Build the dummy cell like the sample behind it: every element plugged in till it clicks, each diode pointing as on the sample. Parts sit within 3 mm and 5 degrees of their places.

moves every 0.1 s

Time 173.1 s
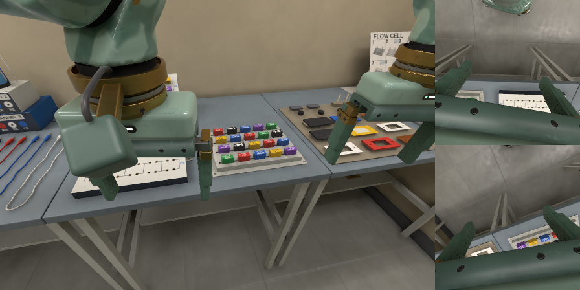C538 R561551305500600500400500500110e620517269 L482551288500600499400500500110e410493278 E500538

hold
L500499499
L500497499
R500500499e500498499 L500494499e501492496
Re501496498 L500492499e501488494
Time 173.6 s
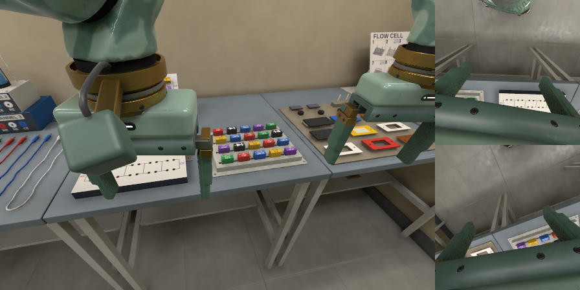C538 R561552305500600500400500500110e620517269 L482551288500600499400500500110e410493277 E500538

R500500499e501494498 L500490499e501487495
Re501494498 L500489499e501487495
R500501500e501493498 L500487499e501485494
Re501493497 L500485499e501483494
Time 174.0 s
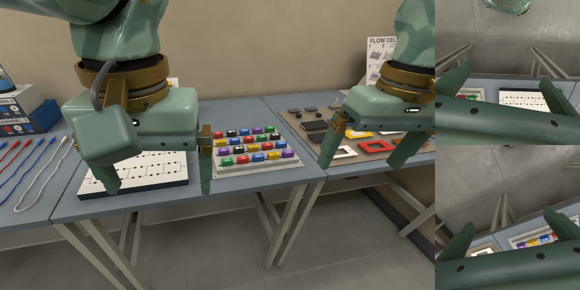C538 R561557307500600500400500500110e621519271 L482551290500600499400500500110e411492277 E500538

R500500499e501491497 L500482499e501481494
Re501490497 L500482499e501481494
Re501490497 L499481500e501481494
R500500499e501490497 L500480500e501480494
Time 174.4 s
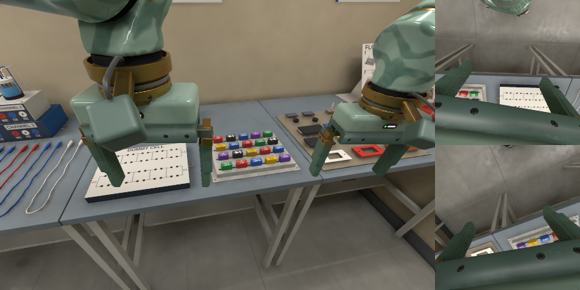C538 R561565311500600500400500500110e621523273 L482551293500600499400500500110e411491278 E500538

Re501489497 L500479499e501479494
Re500489497 L500478499e501478494
R500500499e500488497 L500478500e501478494
Re500488497 L500478500e501478494
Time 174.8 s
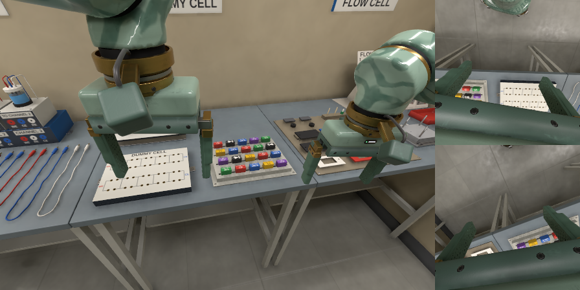C538 R561574314500600500400500500110e621527275 L482550297500600500400500500110e412491279 E500538

R500500499e500489497 L500478500e501479495
Re500489498 L500479499e501479495
Re500489498 L500480499e501479495
Re499488498 L500481500e501480496
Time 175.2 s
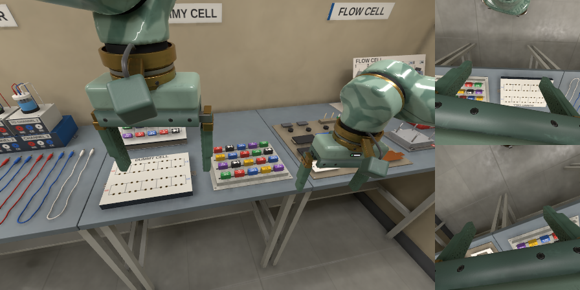C538 R561584317500600500400500500110e621531277 L482550300500600499400500500110e412491279 E500538

R499499499e499488498 L500482500e501481497
Re499489498 L500483500e501482498
R500499499e499490498 L500485500e501483498
Re500491498 L500487500e501485498
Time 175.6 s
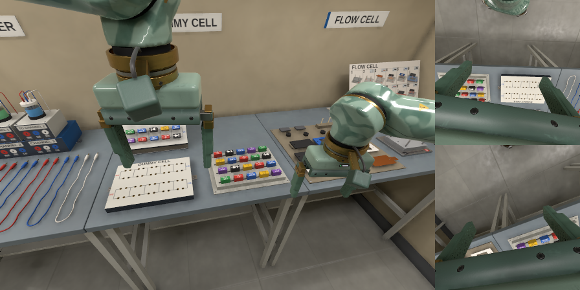C538 R561592319500600500400500500110e620535279 L482551302501600499400501500110e413491281 E500538

Re500493499 L499489500e500488498
Re500495499 L499490500e500491498
R500498500e500496499 L500492500e500493499
Re500497499 L500495499e501495499
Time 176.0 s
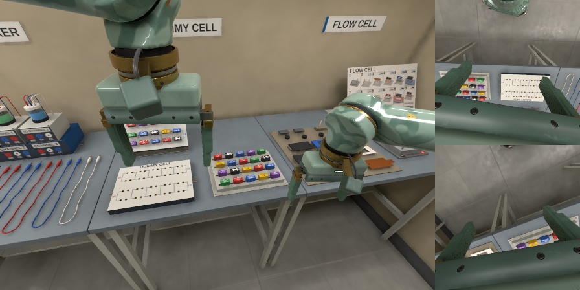C538 R561596321500600500400500500110e620537280 L482552304500600500400500500110e413491281 E500538

hold
L500499500
hold
hold
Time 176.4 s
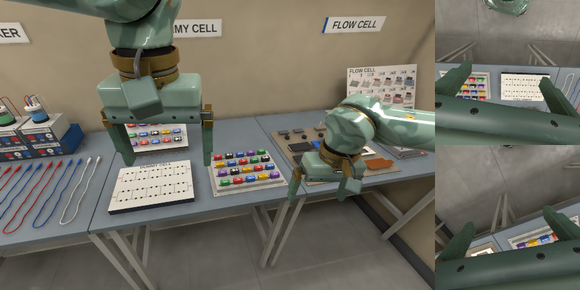C538 R561597321500600500400500500110e620537280 L482552304500600500400500500110e413491281 E500538

R500499499 L500499499
hold
B501501503
B504503508
B508505516
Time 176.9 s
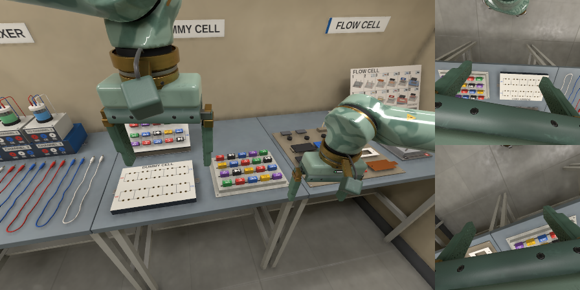C538 R561597321500600500400500500110e620537279 L482552304500600500400500500110e413491282 E500538

B511508524
B515511531
B518513536
B520514542
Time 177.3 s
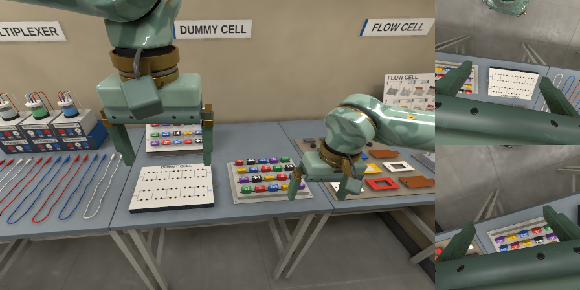C538 R561597321500600500400500500110e622537277 L482552304500600500400500500110e415491281 E500538

B522516547
B524518551
B525519554
B526520556
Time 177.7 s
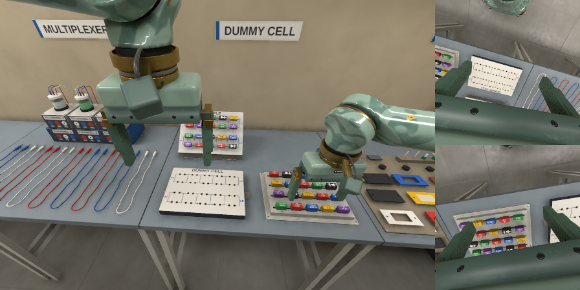C538 R561597321500600500400500500110e622537275 L482552304500600500400500500110e415491281 E500538

B526520556
B526519556
B525519554
B524518552
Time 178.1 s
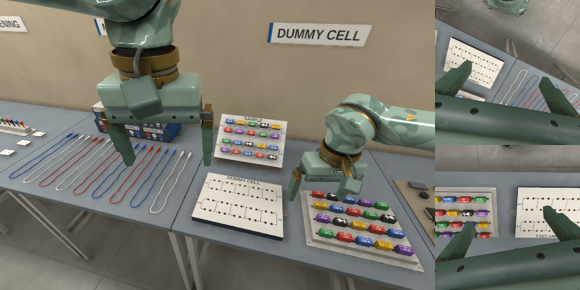C538 R561597321500600500400500500110e622537276 L482552304500600500400500500110e415491281 E500538

B523517549
B521515544
B518514539
B516512533
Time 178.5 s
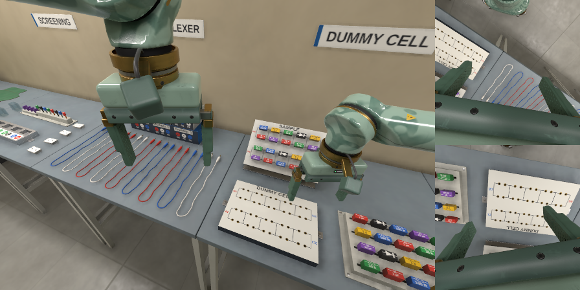C538 R561597321500600500400500500110e622537277 L482552304501600499400501500110e415491281 E500538

B513509526
B509506519
B505503512
hold
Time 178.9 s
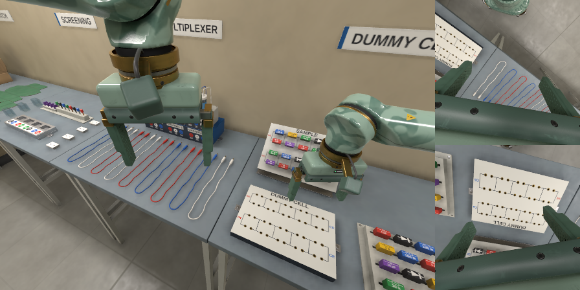C538 R561597321500600500400500500110e621537279 L482552304501600499400501500110e413491281 E500538

hold
hold
hold
hold
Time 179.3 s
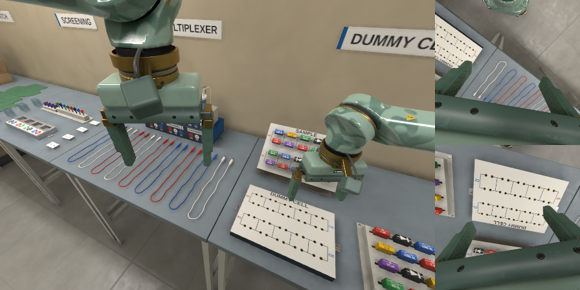C538 R561597321500600500400500500110e620537280 L482552304500600500400500500110e413491281 E500538

hold
hold
E497501
E480504
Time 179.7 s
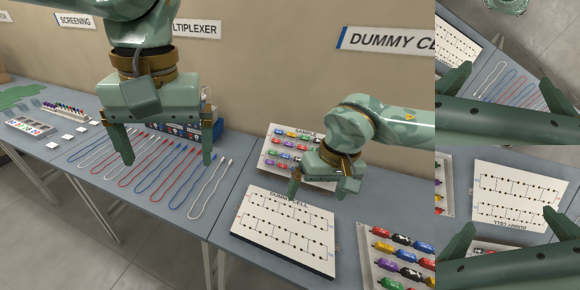C538 R560597321500600500400500499110e620537281 L482552304500600500400500499110e413491280 E500538

E450509
E416515
E390519
E379522
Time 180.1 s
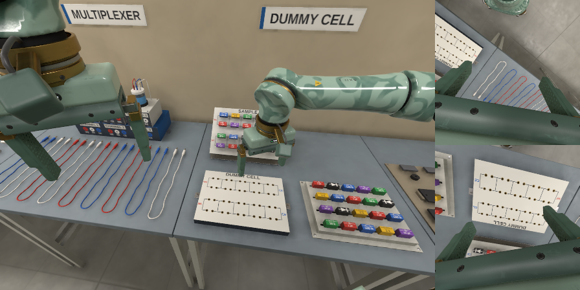C542 R523595337500600500407500464110e593536320 L456550292501600500407500464110e400490246 E479542

E386520
E409516
E444510
hold
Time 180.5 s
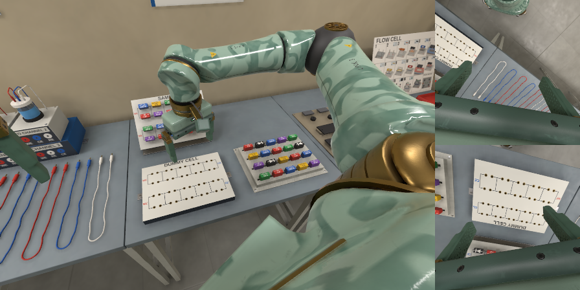C546 R482594338500600500426500432110e553534348 L436549272501600500427500432110e400488209 E457546

hold
hold
hold
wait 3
R503501503500504500500
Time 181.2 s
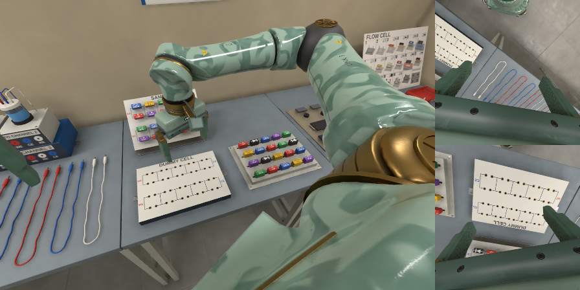C546 R480594338500600500428500431110e551534349 L435549271501600500428500431110e401488207 E456546

R509505512500512500500
R518510523500524501500e520502497
R529515534499536501500e530504495
R540520541499545501500e538507492
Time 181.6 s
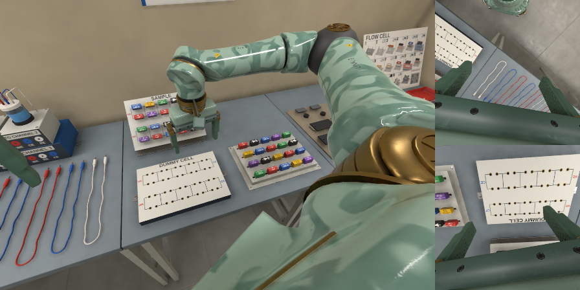C546 R487598348499600500408499460110e560536348 L435549271501600500428501431110e401488207 E456546

R551524544499552500500e543508488
R561526544500557500500e547508483
R570529539500559499500e548509479
R574529531500558499500e545509476
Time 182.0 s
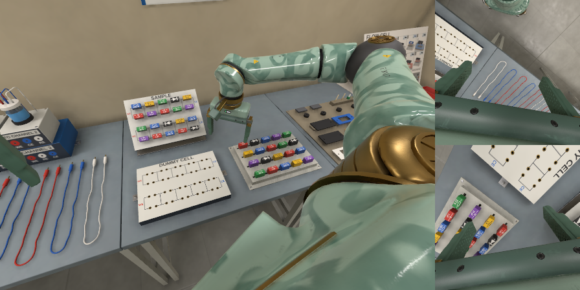C546 R513610366498600499410499543110e580539341 L435549271501600500428501431110e400488207 E456546

R572527523501553499500e541507476
R564523515501545498500
R551518508500535498500
R536512503500523498500
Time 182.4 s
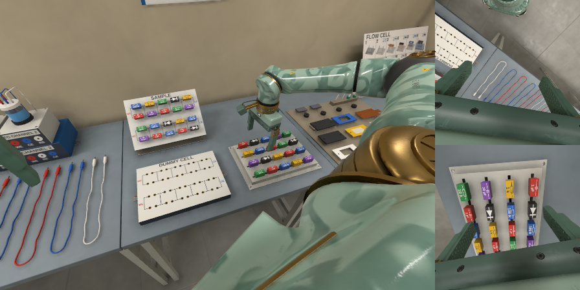C546 R541620374499600499459500591110e594542331 L435549271501600500428501431110e400488207 E456546

R518506501501511499500
hold
hold
R500499499500500500500
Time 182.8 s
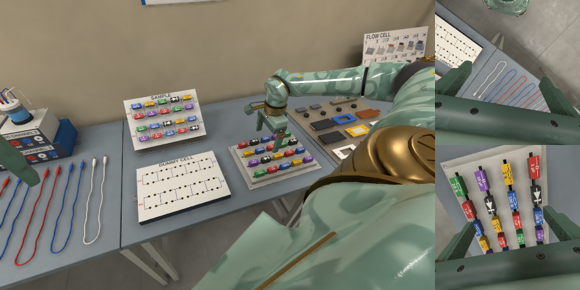C546 R546622374500600500468500595110e597542329 L435549271501600500428500431110e401488207 E456546

hold
R500501500500500500460
R498505501500500500460
R497509502500500500460
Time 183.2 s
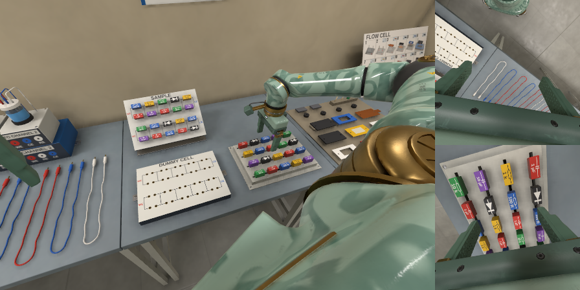C546 R545623375500600500468500595077e596543330 L435549271501600500428500431110e400488207 E456546

R496514503500500500460
R496517504500500500460
R496517504
R497514503
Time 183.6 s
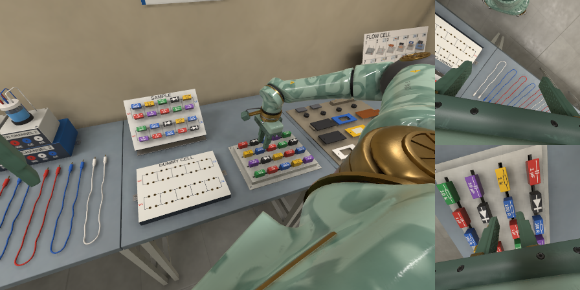C546 R543630376500600500468500595028e592543333 L435549271501600500428500431110e401488207 E456546

R498509502
R499509501
R500514500
R500517500
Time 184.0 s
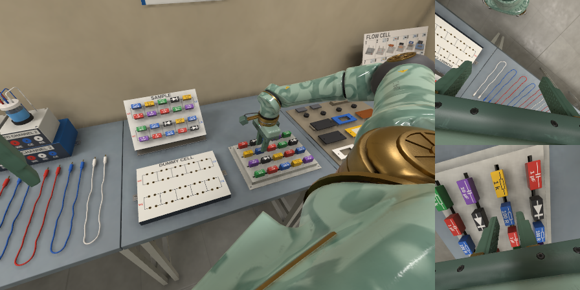C546 R543636377500600500468500595028e589544335 L435549271501600500428500431110e401488207 E456546

R500515499
R501511499
R500506499
R500502500
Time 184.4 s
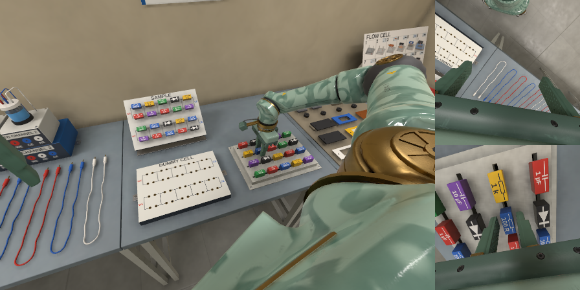C546 R543641377500600500468500595028e587545337 L435549271501600500428500431110e400488207 E456546

hold
hold
R500499500500500500471
hold
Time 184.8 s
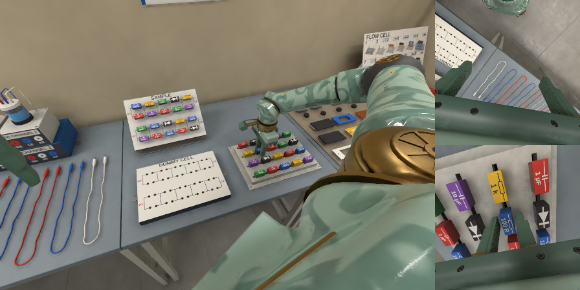C546 R543641377500600500468500595016e587545337 L435549271501600500428500431110e401488207 E456546

R500500499
hold
R500499500
R500492500
R500483500
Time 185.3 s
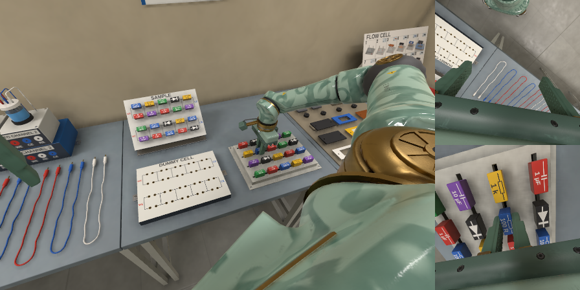C546 R543640377500600500468500595016e588545336 L435549271501600500428500431110e401488207 E456546

R500475499
R499472499
R493479498
R484489496
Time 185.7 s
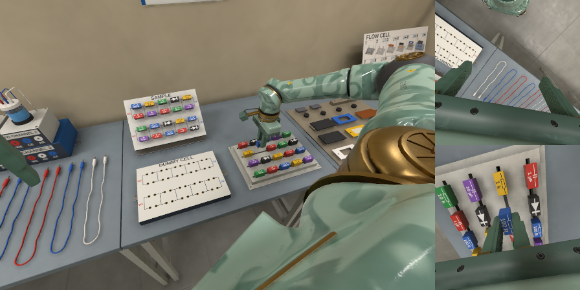C546 R542630377500600500468500595016e591543334 L435549271501600500428500431110e400488207 E456546

R470494493
R459495490e479496515
R453496488
R450498488
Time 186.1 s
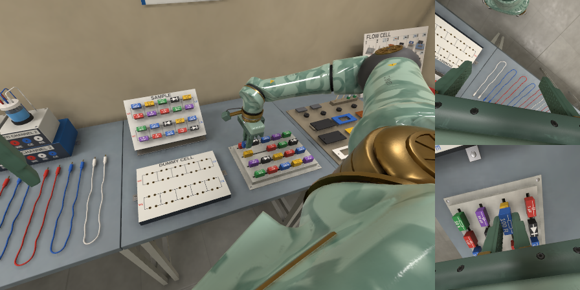C546 R525627373500600500468500595016e582542340 L435549271501600500428500431110e401488207 E456546

R449500487
R449500488
R450499488
R450499487
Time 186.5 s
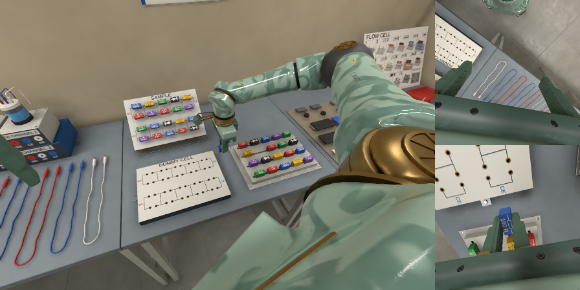C546 R503627367500600500468500595016e565542347 L435549271501600500428500431110e401488207 E456546

R450500487e457500509
R450500488
R450499488
R450500487
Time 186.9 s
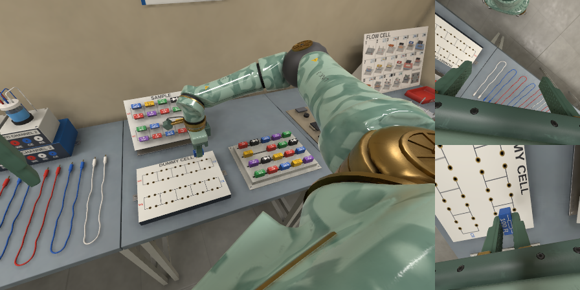C546 R480627362501600500468501595016e545543350 L435549271501600500428500431110e401488207 E456546

R450499488
R450499488
R450500488
R451501488
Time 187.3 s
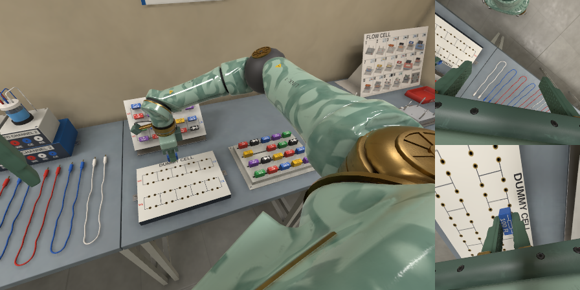C546 R458627356501600499468501595016e524546347 L435549271501600500428500431110e401488207 E456546

R454506489
R459511490501500501500
R471512493
R482509496
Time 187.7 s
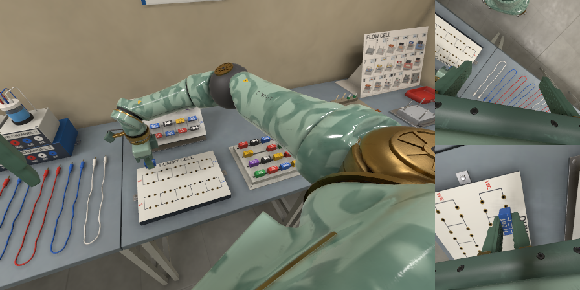C546 R440631352500600500468501595016e507551340 L435549271501600500428500431110e401488207 E456546

R492505498
R498501500
hold
hold
R501501498
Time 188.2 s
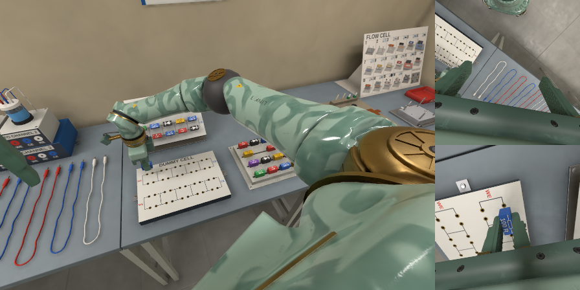C546 R438633351500600500468500595016e505552338 L435549271501600500428500431110e401488207 E456546

R500503496
R500506497
R501507499
R501507500
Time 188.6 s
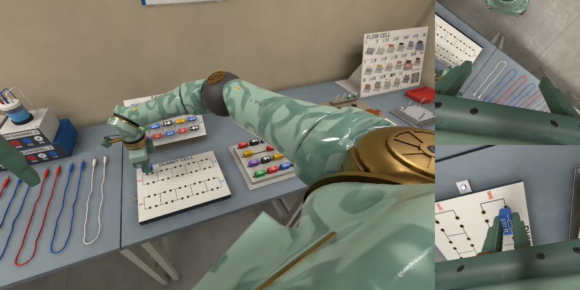C546 R438635350500600500468500595016e504554338 L435549271501600500428500431110e401488207 E456546

R500506500
R500508500
R500511500
R500515500
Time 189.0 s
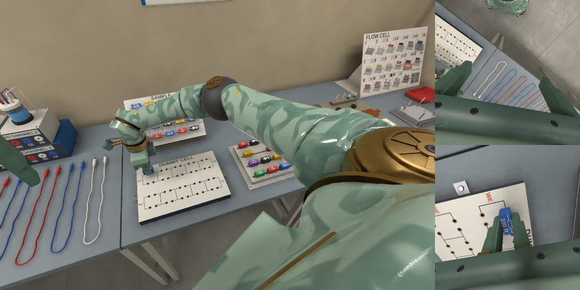C546 R438638351500600500469500595016e503556337 L435549271501600500428501431110e400488207 E456546

R500518500
R501516500
R501514501
R501505501
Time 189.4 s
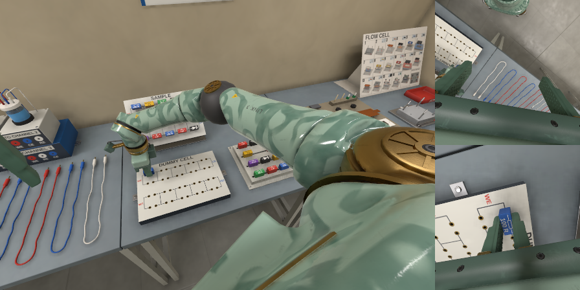C546 R437641351500600500469500595016e502558337 L435549271500600500428501431110e400488208 E456546

R501498501
R500497500
hold
hold
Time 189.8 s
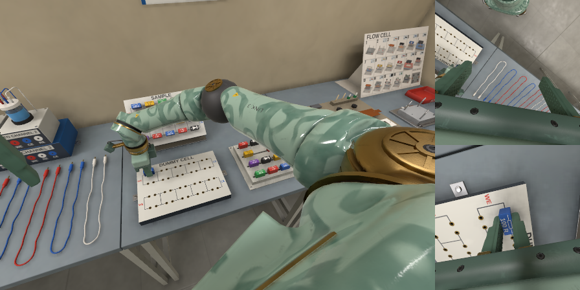C546 R438640350500600499469501595016e503557336 L435549271501600500428500431110e401488207 E456546

hold
R500497500501500500512
hold
R501498500
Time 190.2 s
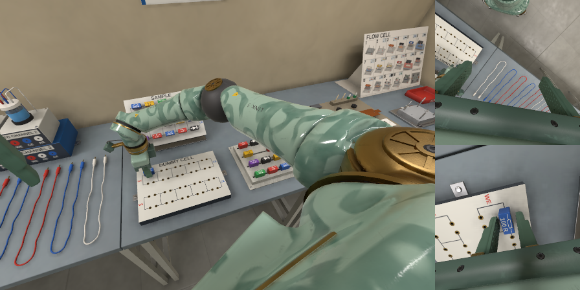C546 R438640350500600500468500595028e503557337 L435549271501600500428500431110e401488207 E456546

hold
R501498500
R501490500
R502481500
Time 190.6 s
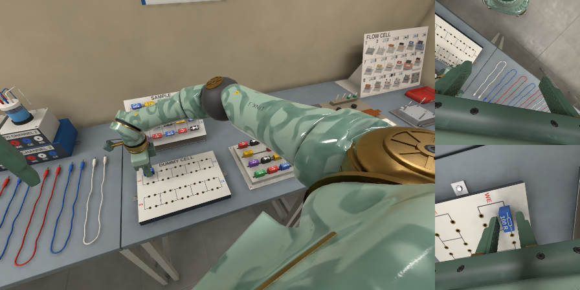C546 R438638351500600500469500595028e504555337 L435549271501600500428500431110e401488207 E456546

R510481503
R520485507
R533488512499500500500
R543490516
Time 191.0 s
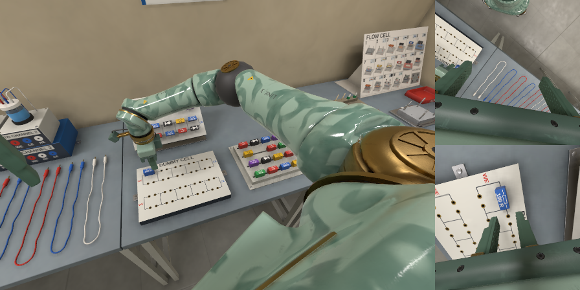C546 R447631354500600501468499595028e514549343 L435549271501600500428501431110e401488207 E456546

R548494518
R548498517
R547500517
R547500517
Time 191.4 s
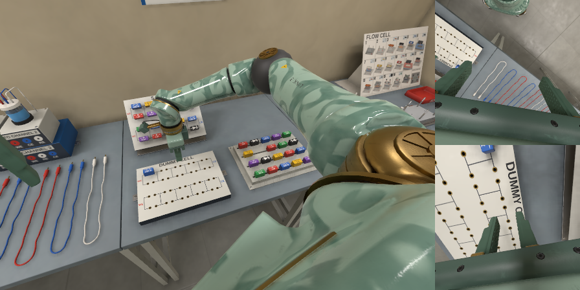C546 R467629362499600500468499595028e533546349 L435549271501600500428501431110e400488207 E456546

R547500517
R547500517
R547499518
R547499518
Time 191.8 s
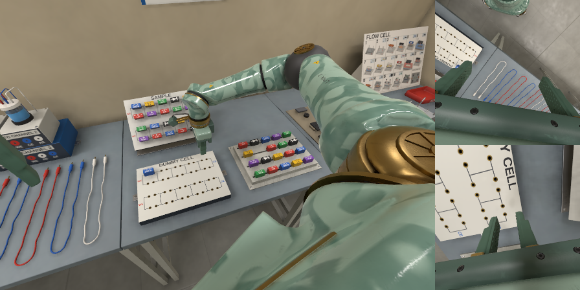C546 R488629370499600500468499595028e551544349 L435549271501600500428501431110e400488207 E456546

R547500517
R547500517
R546500517
R546501517
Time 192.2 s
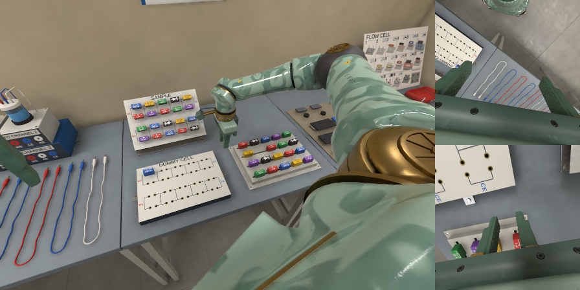C546 R509629378499600500468500595028e567544346 L435549271501600500428501431110e400488207 E456546

R543505516500500499500
R537510514
R526510510
R517507506
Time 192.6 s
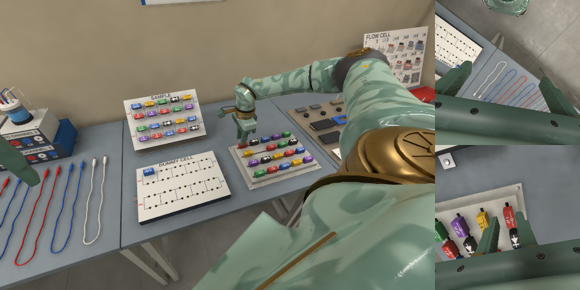C546 R525633384500600500468500595028e575545343 L435549271501600500428500431110e400488207 E456546

R508503503
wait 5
R500499499
hold
hold
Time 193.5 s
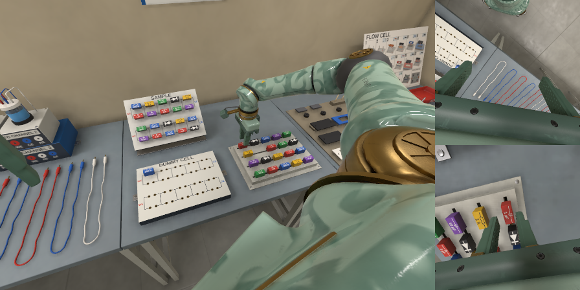C546 R527634384500600500468500595028e576545343 L435549271501600500428500431110e401488207 E456546

R500507500
R499515500
R499516500
R500513500
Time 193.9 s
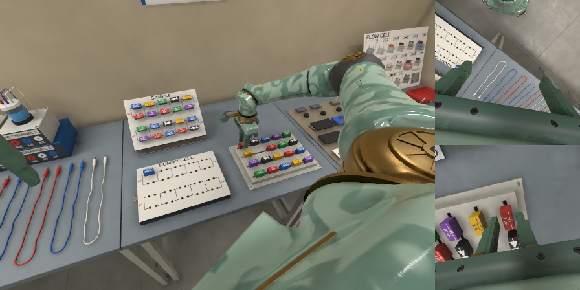C546 R526639385500600500468500595028e573547344 L435549271501600500428500431110e401488207 E456546

R500508500
R500503500
R500501499
hold
